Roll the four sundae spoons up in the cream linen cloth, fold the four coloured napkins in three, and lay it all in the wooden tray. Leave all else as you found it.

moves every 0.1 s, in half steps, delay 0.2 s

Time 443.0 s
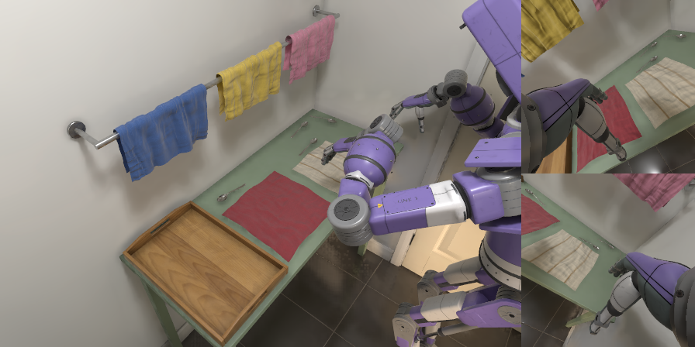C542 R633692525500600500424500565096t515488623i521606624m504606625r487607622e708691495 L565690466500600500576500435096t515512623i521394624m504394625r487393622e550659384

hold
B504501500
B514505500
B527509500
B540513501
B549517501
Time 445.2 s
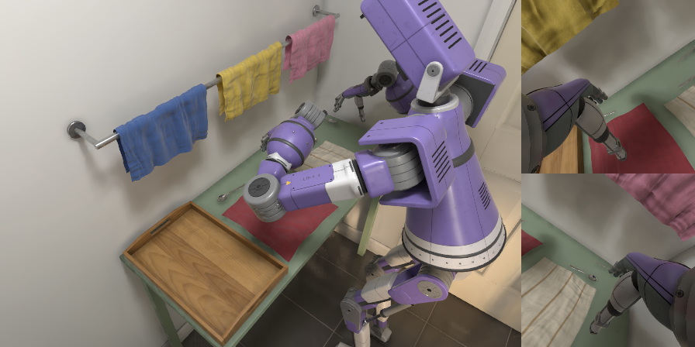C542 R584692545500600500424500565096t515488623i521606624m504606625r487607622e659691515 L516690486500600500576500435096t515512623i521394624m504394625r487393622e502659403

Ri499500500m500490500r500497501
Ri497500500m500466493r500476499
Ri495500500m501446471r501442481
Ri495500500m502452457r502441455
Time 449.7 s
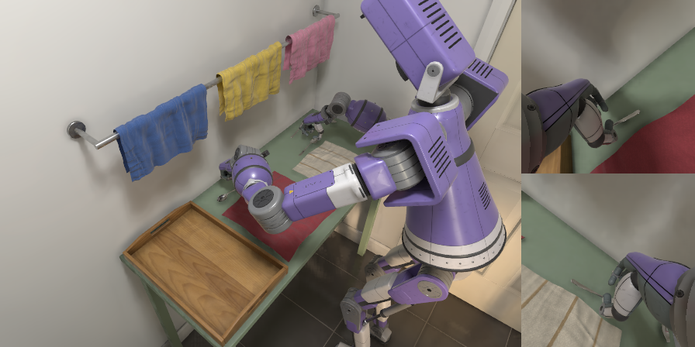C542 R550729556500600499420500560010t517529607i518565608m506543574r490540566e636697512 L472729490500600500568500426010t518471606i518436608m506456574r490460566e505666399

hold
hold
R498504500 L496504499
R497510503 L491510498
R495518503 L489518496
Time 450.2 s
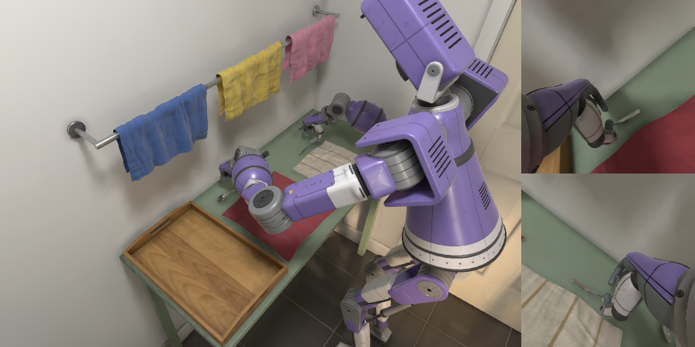C542 R550729556500600500420500561010t517529607i518565608m506543574r490540566e636697512 L472729490500600500568500426010t518471606i518436608m506456574r490460566e505667399

R495524503500502500500 L487522497500498500500
R497526503 L489524496
R498526502 L493524497500498500500
R498526500 L498526498
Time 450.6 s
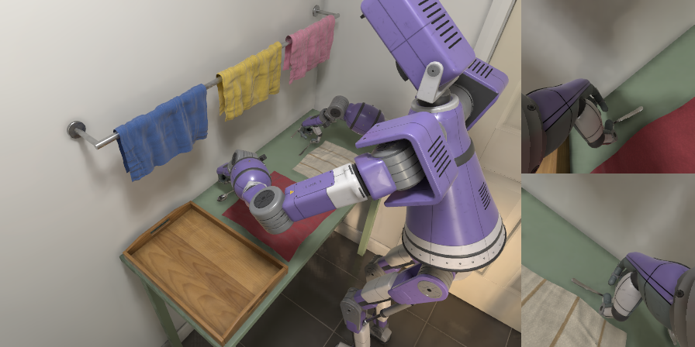C542 R549734557500600499421500561010t517529607i518565608m506543574r490540566e636697512 L469733489500600500568500427010t518471606i518436608m506456574r490460566e505668400

R500526500 L500528500
R500520500 L500522500
R500514500 L498514500
L500506500
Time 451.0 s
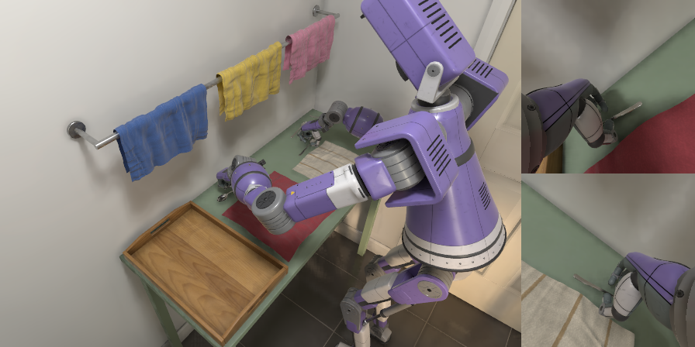C542 R549739557500600500421500561010t517529607i518565608m506543574r490540566e635698510 L469739489500600500569500427010t518471606i518436608m506456574r490460566e507670402

hold
L500500500
hold
R500502500
L500502500
R500502500
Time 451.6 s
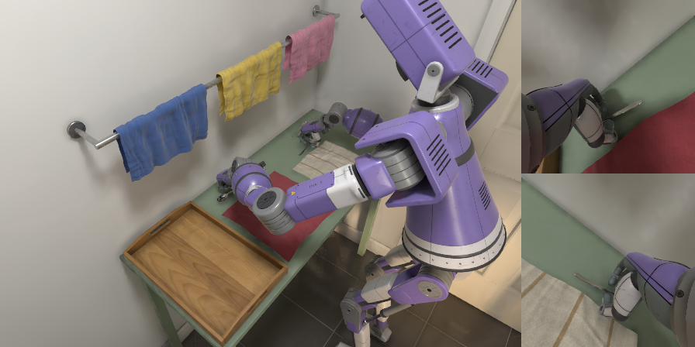C542 R549740557500600500421500561010t517529607i518565608m506543574r490540566e635698510 L469740489500600500569500427010t518471606i518436608m506456574r490460566e507671402

R500502500 L500502500
R500502500 L500502500
R502504500 L500504500
hold
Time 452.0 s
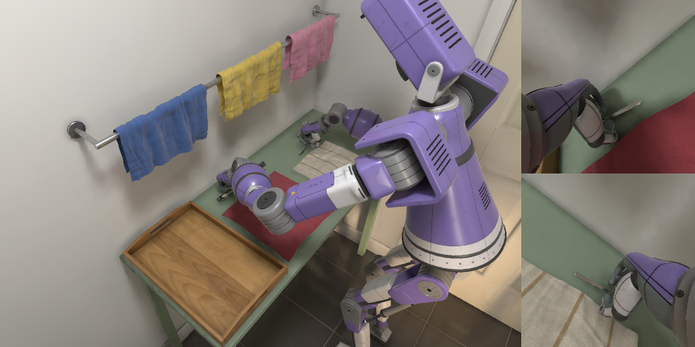C542 R549741557500600500421500561010t517529607i518565608m506543574r490540566e635698510 L469741489500600500569500427010t518471606i518436608m506456574r490460566e507671402

R500502500 L500502500
R498502500 L500502500
R500504500 L500504500
hold
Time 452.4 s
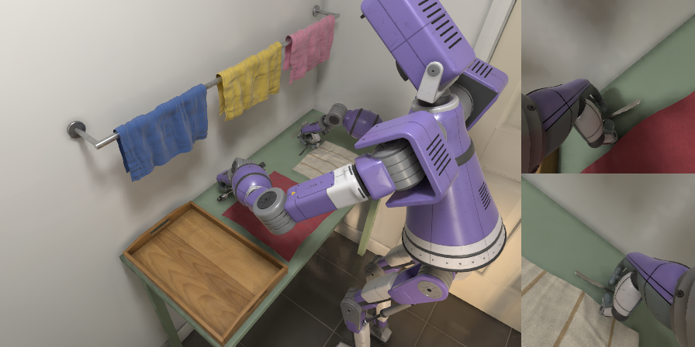C542 R549741557500600500421500561010t517529607i518565608m506543574r490540566e635698510 L469741489500600500569500427010t518471606i518436608m506456574r490460566e507671403

hold
hold
L500502500
R498502500
L500502500
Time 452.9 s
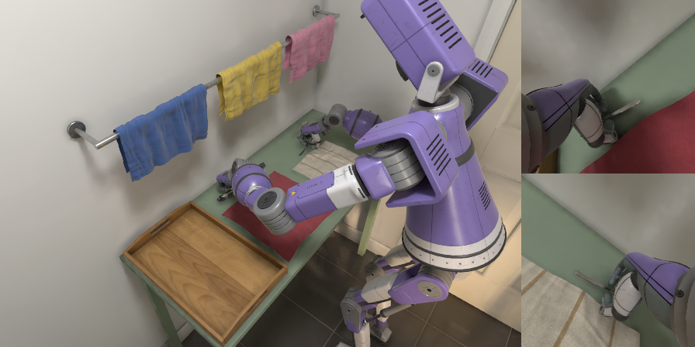C542 R549742557500600500421500561010t517529607i518565608m506543574r490540566e635698510 L469742489500600500569500427010t518471606i518436608m506456574r490460566e508671403

R500502500 L500502500
R500502500 L500504500
R500504500
L500504500
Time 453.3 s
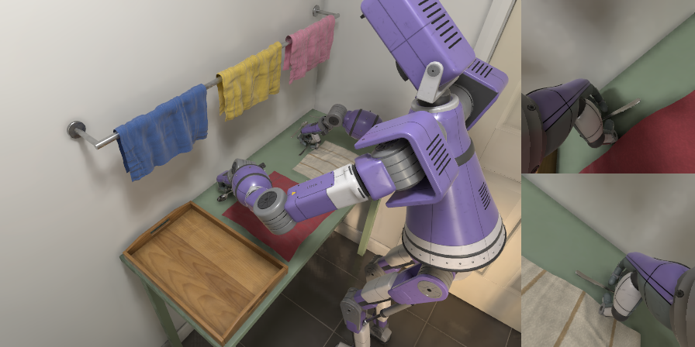C542 R549742557500600500421500561010t517529607i518565608m506543574r490540566e635698510 L469742489500600500569500427010t518471606i518436608m506456574r490460566e508671403

R500502500
R500504500 L500502500
L500502500
L500504500
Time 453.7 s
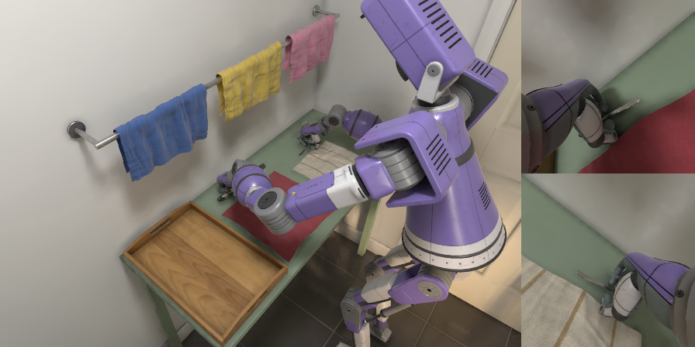C542 R549743557500600500421500561010t517529607i518565608m506543574r490540566e635698509 L469743489500600500569500427010t518471606i518436608m506456574r490460566e508672403

R500502500
R500504500 L500502500
hold
hold
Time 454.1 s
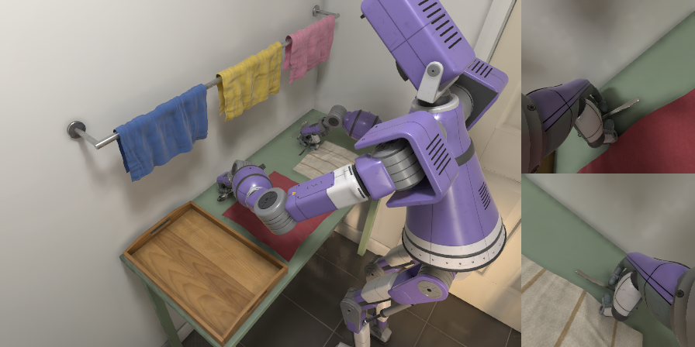C542 R549743557500600500421500561010t517529607i518565608m506543574r490540566e635698509 L469743489500600500569500427010t518471606i518436608m506456574r490460566e508672403

Rt500503500i500498501 Lt500497500i500503500
Rt500505500i500495501 Lt500495500i500505500
Ri500495500 Li500505500
Rt500503500i501495500 Lt500497500i501505500
Ri501495500 Li501505500
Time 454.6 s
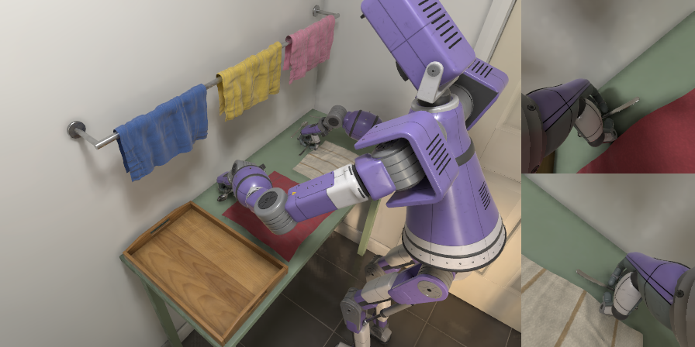C542 R549743557500600500421500561005t517533607i518562608m506543574r490540566e635698509 L469743489500600500569500427005t518468607i518439608m506456574r490460566e508672403

Rt500501500i501495500 Lt500498500i501505500
Rt500502500i500495500 Lt500498500i500505500
Rt500503500i500495500 Lt500497500i500505500
Rt500503500i500496500 Lt500501499i500500499
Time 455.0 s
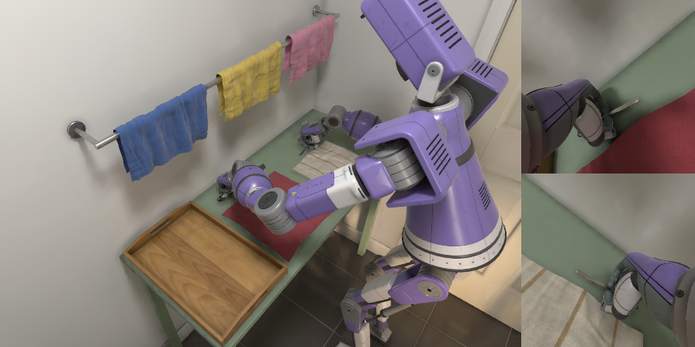C542 R549743557500600500421500561000t517535607i519556608m506543574r490540566e635698509 L469743489500600500569500427000t518465607i519445608m506456574r490460566e508672403

Rt500500499i500499499r500500499 L500502498t500499498i500502498m500500498r500500499
Rt501502497i501497497m500500497r500500497 Lt501497498i501503498m500500497r500500497
Rt501504498i501496498 L500502500m500500497
R500500500m500500497r500500497 Lt500497499m500500497r500500497
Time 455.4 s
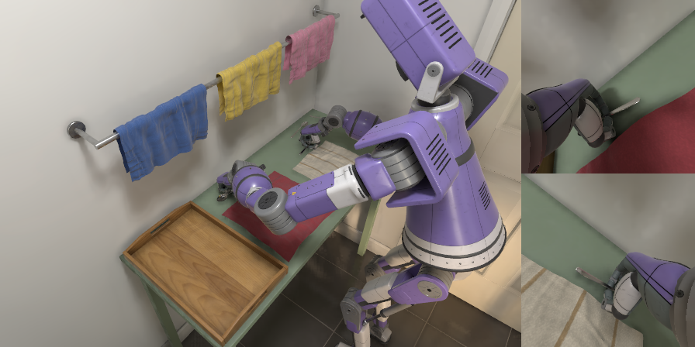C542 R549743557500600500421500561000t517537606i519553607m506543574r490540566e635698509 L469744489500600500569500427000t518465606i519447607m506456573r490460566e508672403

R500500500m500500497r500500497 L500502502t500498499i500502499m500500497r500500497
R500502500i500497499m500500497r500500497 L500504500m500500497
Rm500500497r500500497 Li500502500m500500497r500500497
R500504500t500503499m500500497r500500497 Lt500498500m500500497
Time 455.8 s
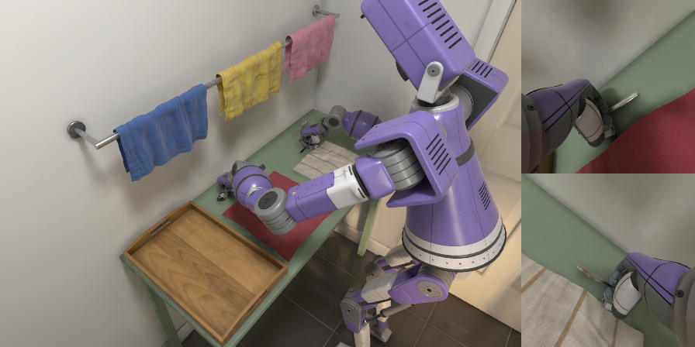C542 R549744557500600500421500561000t518539606i520551607m506543570r490540562e635698509 L469744489500600500569500427000t518462605i520449606m506456569r490460561e508672403

Rm500500497r500501498 Lm500500497r500499498
Li500502500r500499498
Rm500501498r500501499 Lt500497499m500499498
R500502500r500501499 Lr500499499
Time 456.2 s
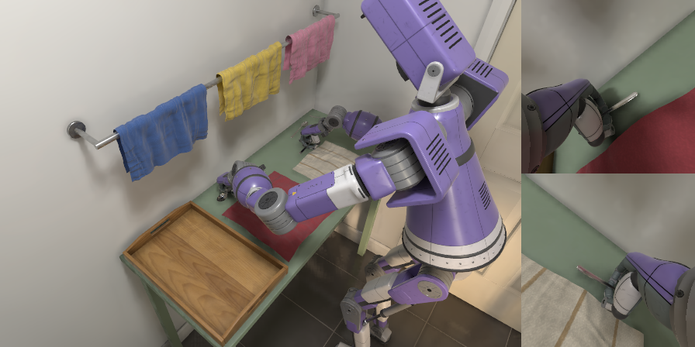C542 R549744557500600500421500561000t518539606i520550606m506543566r490541558e635698509 L469744489500600500569500427000t518461605i519450606m507456566r490459559e508672403

hold
Li500503499
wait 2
L502502500
hold
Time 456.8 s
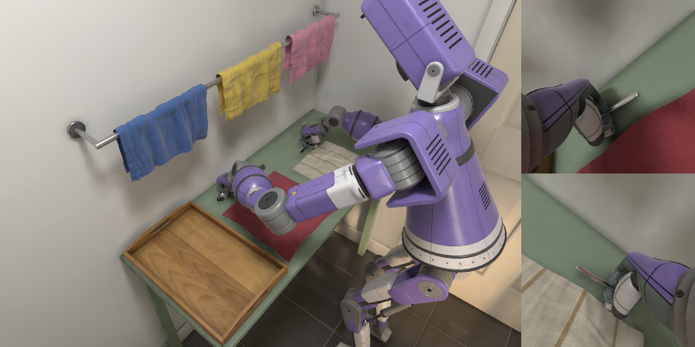C542 R549744557500600500421500561000t518539606i520550606m506544564r490542557e635698509 L469744489500600500569500427000t518461605i520450606m507455564r490458557e508672403

hold
L500504500
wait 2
R500498500 L500500498
R500494500 L500496498
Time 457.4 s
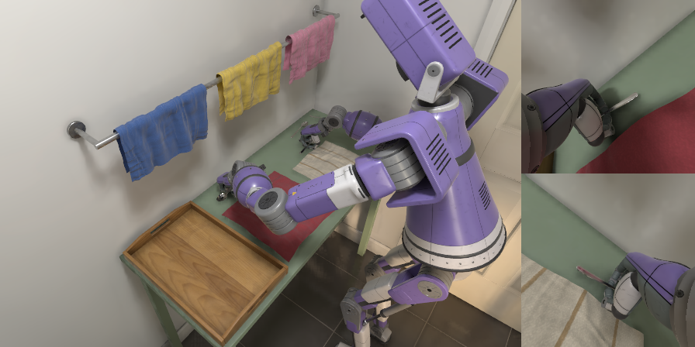C542 R549744557500600500421500561000t518539606i520550606m506544564r490542557e635698509 L469744489500600500569500427000t518461605i520450606m507455564r490458557e508672403

R500488500 L500490500
R500482500 L500482500t500497499
R500480500 L500480500
R500480500 L500480500
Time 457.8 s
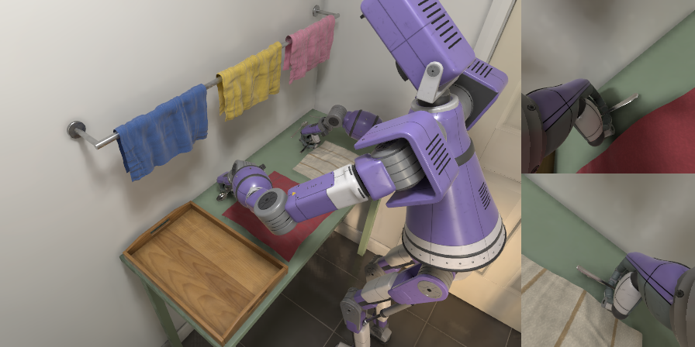C542 R549742557500600500421500561000t518539606i519550607m506544564r490542557e635698509 L469743489500600500569500427000t518461605i519450607m507455564r490458557e508672403

R500480500 L500480502
R500480500 L500480500
R500482500 L500480500
R500482500 L498482500
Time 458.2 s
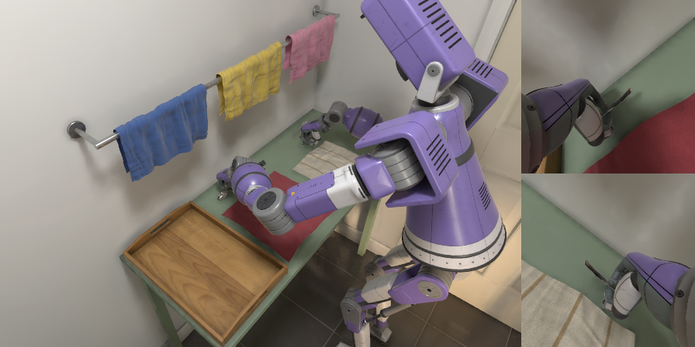C542 R549738557500600500421500561000t518539606i519550607m506544564r490542557e635698510 L469739489500600500569500427000t517461606i519450607m507455564r490458557e507670402

R500486500 L500486500
R500490500 L500492500
L500496500
hold
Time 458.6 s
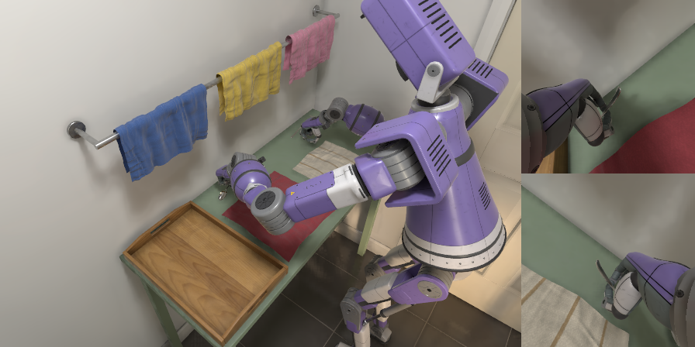C542 R549734557500600500421500561000t518539606i519550607m506544564r490542557e635697511 L469735489500600500569500427000t517461606i519450607m507455564r490458557e506669401

hold
hold
R500504500 L500506500
R500510500 L500510500
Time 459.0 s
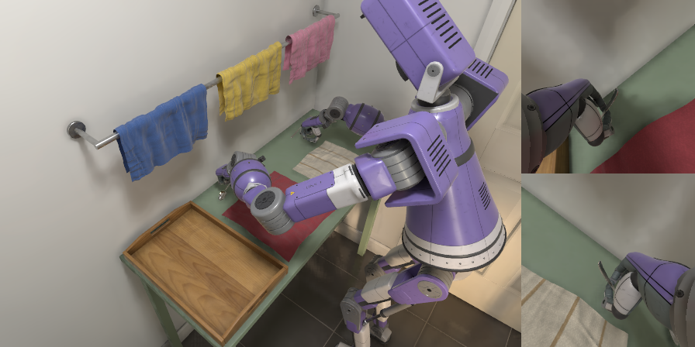C542 R549734557500600500421500561000t518539606i519550607m506544564r490542557e635697511 L469734489500600500569500427000t517461606i519450607m507455564r490458557e506669401

R500516500 L502516500
R500520500 L500520500
R500524500 L500522500
R500524500 L500522500
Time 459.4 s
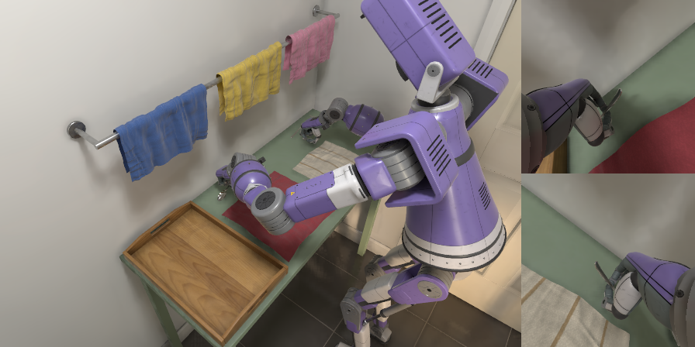C542 R549735557500600500421500561000t518539606i519550607m506544564r490542557e635697511 L469736489500600500569500427000t517461606i519450607m507455564r490458557e506669401

R502524500 L500522500
R500522500 L500522500
R500516500 L500518500
R500512500 L500512500
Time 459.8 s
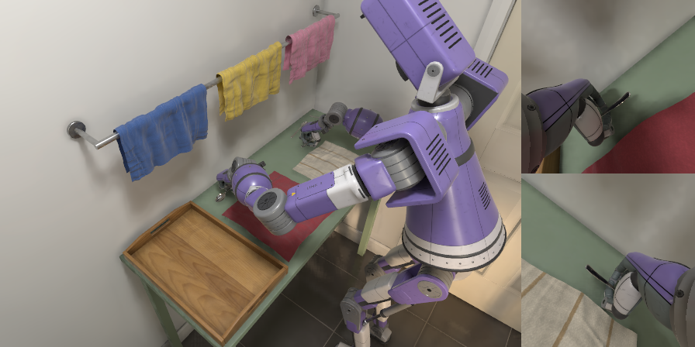C542 R549741557500600500421500561000t518539606i519550607m506544564r490542557e635698510 L469741489500600500569500427000t517461606i519450607m507455564r490458557e508671402

hold
hold
L500500500
hold
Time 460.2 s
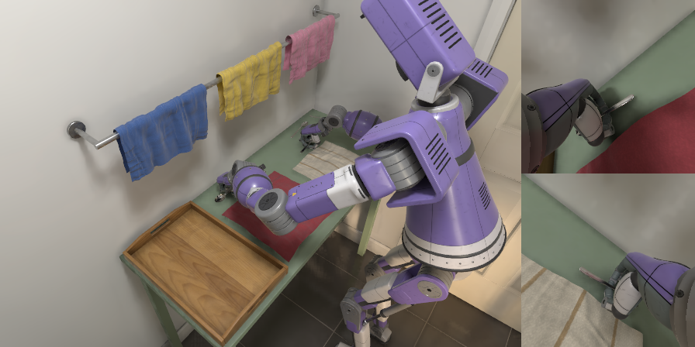C542 R549743557500600500421500561000t518539606i519550607m506544564r490542557e635698509 L469744489500600500569500427000t517461606i519450607m507455564r490458557e508673403

hold
Rt500500499i500501499m500500502r500500502 Lt501500500i500499500m500500502r500500502
Rt500495502i499509501m500499505r500499505 Lt500505502i499491501m500501503r500501505
Rt500491502i498513501m500499508r500499505 Lt500509502i498486501m500500506r500503507
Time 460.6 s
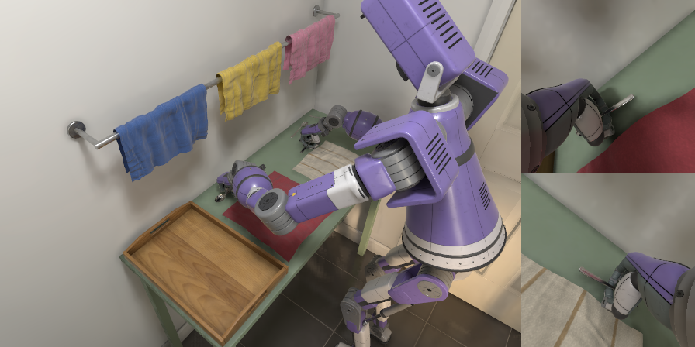C542 R549743557500600500421500561000t518539606i519550607m506544564r490542557e635698509 L469744489500600500569500427000t517461606i519450607m507455564r490458557e508673403

Rt500491502i499512501r500499506 Lt500509502i498487501m500501504r500502507
Ri499506500m500500505 Lt500508501i499493500m500500502
Rt500497500r500499503 Lt500505500m500501505
Rt500498499 Lt500503499
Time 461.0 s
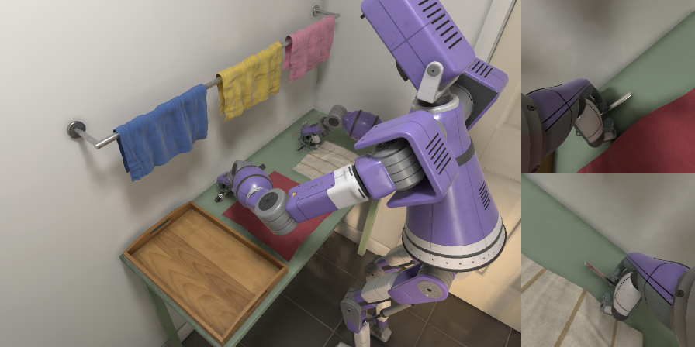C542 R549743557500600500421500561006t518532607i518562608m506543572r490541563e635698509 L469743489500600500569500427007t517468607i518437608m507456569r490460565e508673403

Lt500502499
Rt500500499 Lt500500499i500501500
Lt500498500
hold
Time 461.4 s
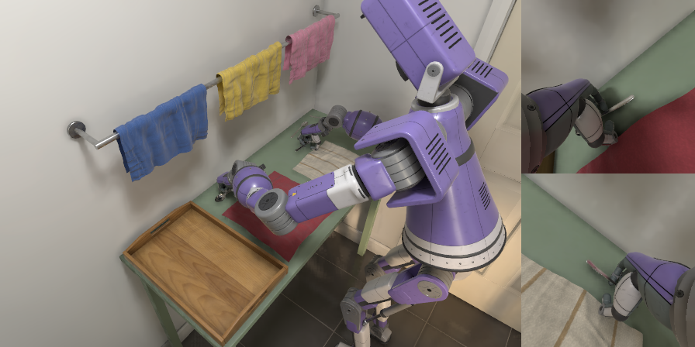C542 R549743557500600500421500561010t518528607i518565608m506543574r490540566e635698509 L469743489500600500569500427012t517473606i517435608m507457574r490460566e508673403

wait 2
R500490500m499501500 L500490500
R500480500 L500480500
R500470500 L500470500
R500468500 L500468500
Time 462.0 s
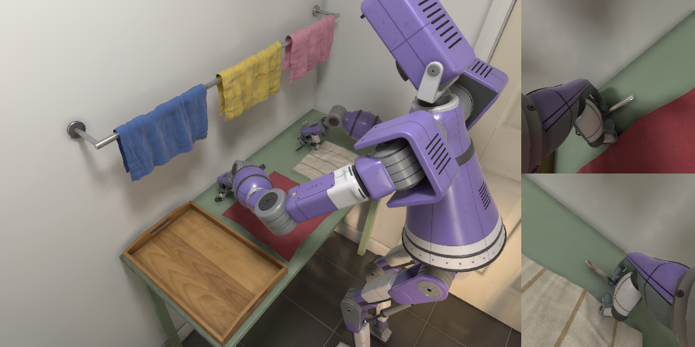C542 R549743557500600500421500561010t518529606i518565608m506543574r490540566e635698509 L469743489500600500569500427010t518471606i518436608m507457574r490460566e508672403

R500470500 L500472500e490482494
R500476500m501500500 L500476500
R500486500 L500486500
hold
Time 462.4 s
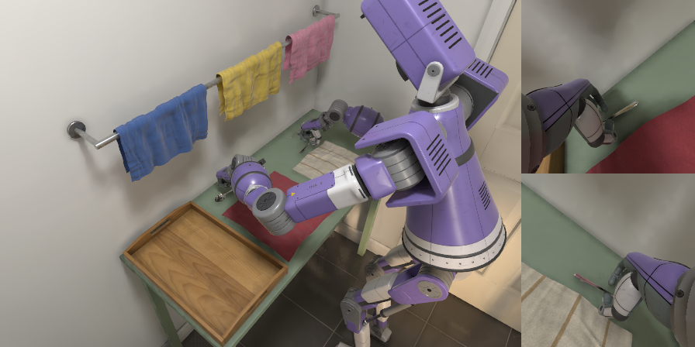C542 R549736557500600500421500561010t518529606i518565608m506544574r490540566e635697511 L469737489500600500569500427010t518471606i518436608m507457574r490460566e507670401

hold
hold
hold
Rt500499503i500503504m499499502
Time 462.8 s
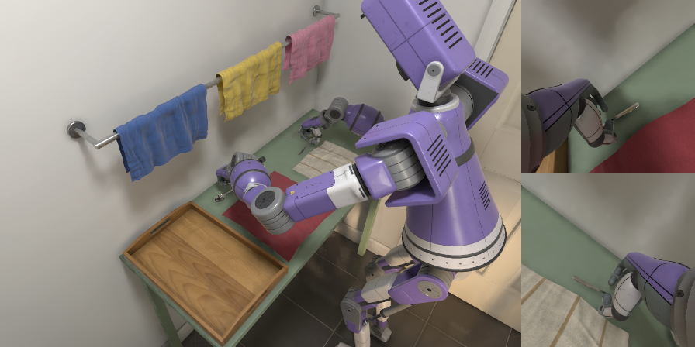C542 R549734557500600500421500561010t518529606i518565608m507544574r490540566e635697511 L469735489500600500569500427010t518471606i518436608m507457574r490460566e506669401

Rt500490512i498514513m499499515
Rt501474518i502528517m498522541
Rt499469514i503534510m500545545
Rt498471504i505522503m501555531
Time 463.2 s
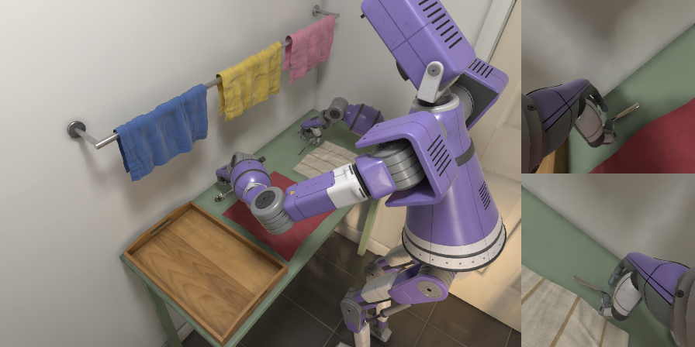C542 R549734557500600500421500561015t518526611i517570614m506542579r490540566e635697511 L469735489500600500569500427010t518471606i518436608m507457574r490460566e506669401

Rt497483499i505508500m502538511
Ri504504499m501522501
hold
hold
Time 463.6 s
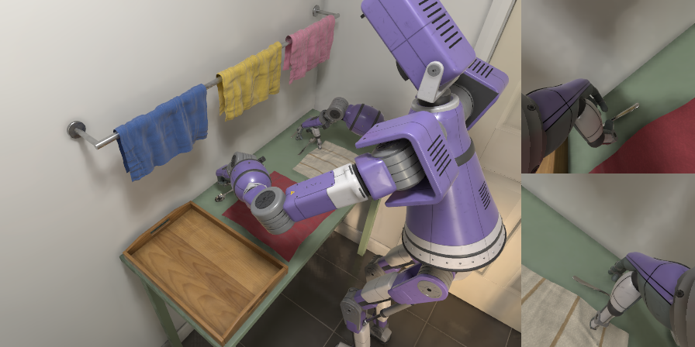C542 R549734557500600500421500561094t516491624i521603625m506597626r490540566e635697511 L469735489500600500569500427010t518471606i518436608m507457574r490460566e506669401

hold
Lt500501501i500499502
Lt501507509i499490511m499499510
Lt500521517i501476517m498485535
Lt499533516i502466513m499463547
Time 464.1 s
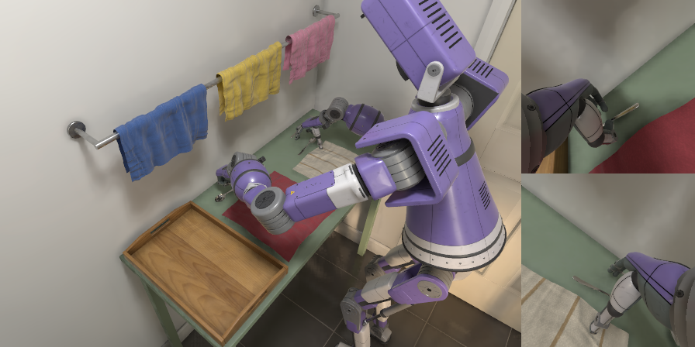C542 R549734557500600500421500561096t515488623i524606624m506606625r490540566e635697511 L469735489500600500569500427010t518471607i518435608m507457574r490460566e506669401

Lt499529507i506472504m501443536
Lt497520499i506486499m502458515
Li504495499m501474501
Lm500489499
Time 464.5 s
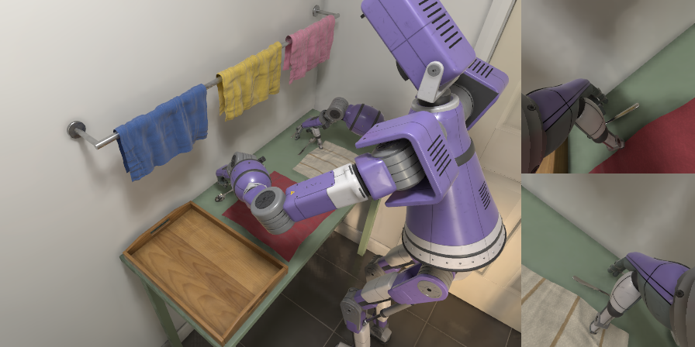C542 R549734557500600500421500561096t515488623i524606624m506606625r490540566e635697511 L469735489500600500569500427077t517503625i520399626m505421624r490460566e506669401

hold
Lt500501500
hold
hold
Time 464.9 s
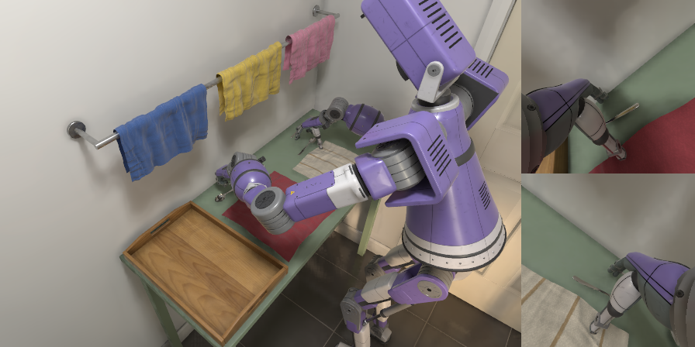C542 R549734557500600500421500561096t515488623i524606624m506606625r490540566e635697511 L469735489500600500569500427096t515512623i524394624m506394625r490460566e506669401

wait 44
Rt500505501i500497501m500499500 Lt500499500i500501500m500502500
Rt500511501i500489501m500494500 Lt500494501i500507501m500507500
Rt500515501i500484501m500488500 Lt500489501i500511501m500513500
Rt500513500i500487500m500488500 Lt500485501i500514500m500513500
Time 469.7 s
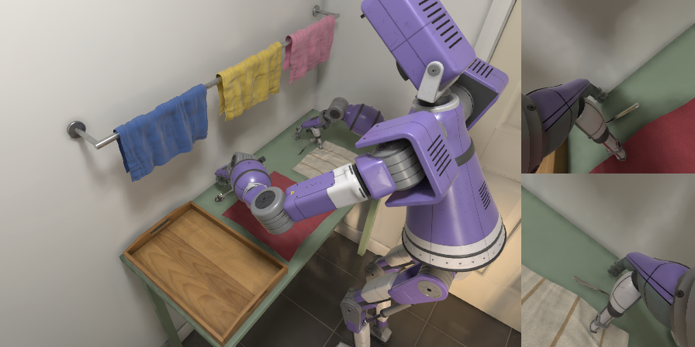C542 R549734557500600500421500561096t515491624i524604625m506605625r490540566e635697511 L469735489500600500569500427096t515511623i523396625m506395625r490460566e506669401

Rt500512500i500489500m500488500 Lt500487500i500512500m500512500
Rt500513500i500487500m500488500 Lt500488500i500511500m500512500
Rt500515500i500488500m500488500 Lt500487500i500512500m500512500
Rt500512500i500488500m500488500 Lt500487500i500512500m500512500
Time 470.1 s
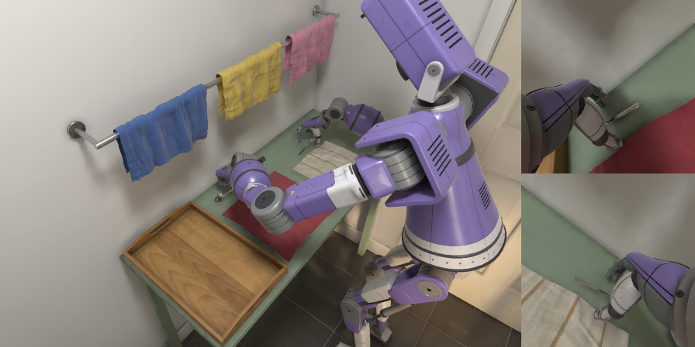C542 R549734557500600500421500561064t515509624i524586625m506590625r490540566e635697511 L469735489500600500569500427068t515495624i523412625m506412625r490460566e506669401

Rt500509500i500488500m500488500 Lt500489500i500512500m500512500
Rt500509500i500488500m500488500 Lt500491500i500512500m500512500
Rt500509500i500495500m500488500 Lt500491500i500512500m500512500
Rt500503500i500495500m500495500 Lt500490500i500505500m500505500
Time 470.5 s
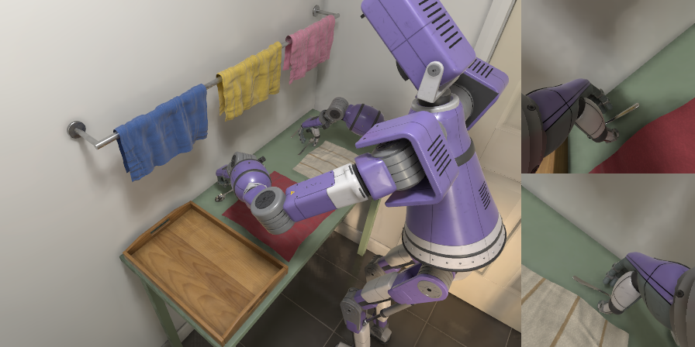C542 R549734557500600500421500561033t515523625i524569625m506574625r490540566e635697511 L469735489500600500569500427037t515480624i523428626m506428625r490460566e506669401

Rt500504500m500494500 Lt500497500i500504500m500504500
Rt500503499m500498499r500500499 Lt500496500
Rt499500500m500499500r500501500 Lt500498499i500503499r500500499
Rt499500500m500499500 Lt500499500i500501500
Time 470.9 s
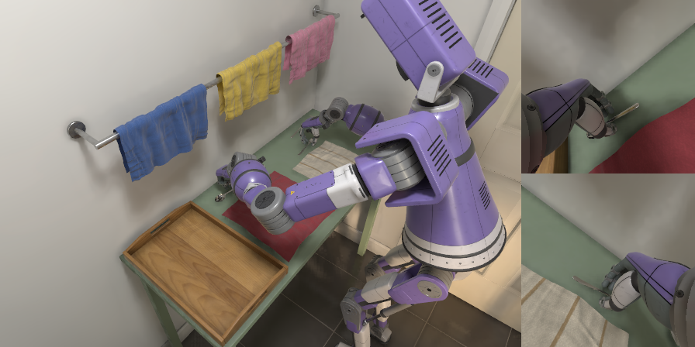C542 R549734557500600500421500561019t515530625i524563626m506564626r490540566e635697511 L469735489500600500569500427020t515472624i523437626m506436625r490460566e506669401

Lt500498500i500501500m500501500
R498500500t500501500 L498500500t501495499i500502500m500503499r500499499
Rr500499500 Lt500499500i500499500m501500500r500500501
L498500500m500499500r500500501
R500502502 L498502498
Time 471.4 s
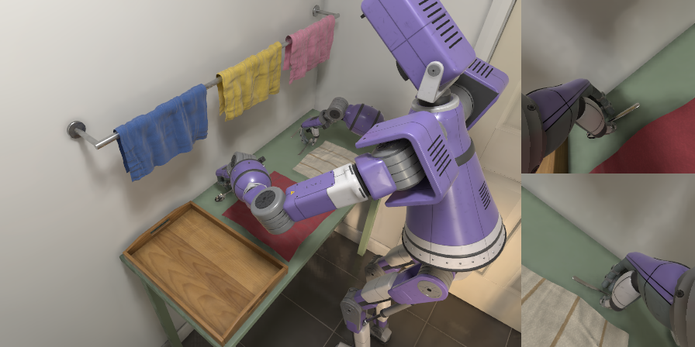C542 R549734557500600500421500561017t515531624i524562625m506563625r490541566e635697511 L468735489500600500569500427013t515467624i523439625m506439625r490460565e506669401

L498502498
R498502502 L498502498
L496500499
R498502502 L496502499
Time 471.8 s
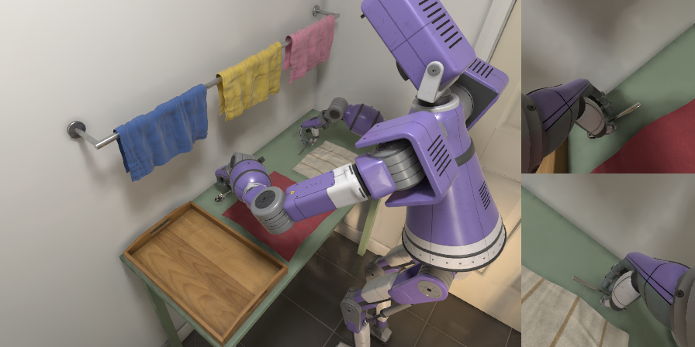C542 R549735557500600500421500561016t515531624i524562625m506563625r490540566e635697511 L468735489500600500569500427016t515468624i523437625m506437625r490460566e506669401

L498502500500498500500
R500502502502498500500 L498502500
L496500499
hold
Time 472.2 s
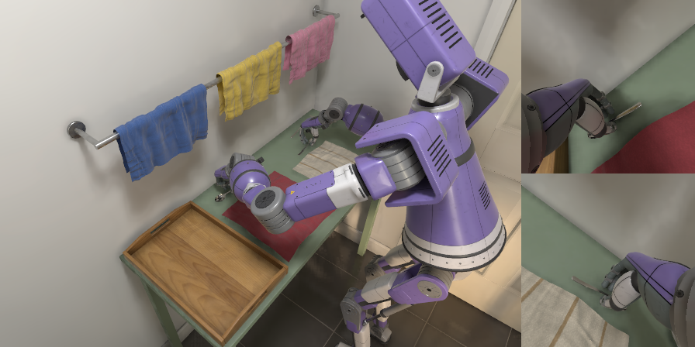C542 R549735558500600500421500561016t515531624i524562625m506563625r490540566e635697511 L467735489500600500569500428016t515468624i523437625m506437625r490460566e506669401

R498502500 L496502499
R498502502 L496502499
L498502498
R498500502 L498502498
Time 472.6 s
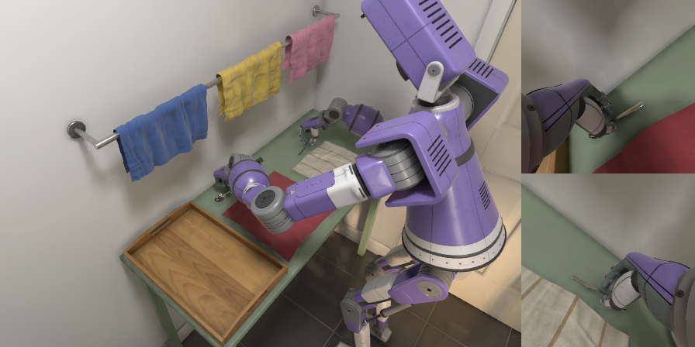C542 R549736558500600500420500561016t515531624i524562625m506563625r490540566e635697511 L466736488500600500569500428016t515468624i523437625m506437625r490460566e506669401

R498502502 L498502498
hold
L498500498
R500500500500498500500 L496500499
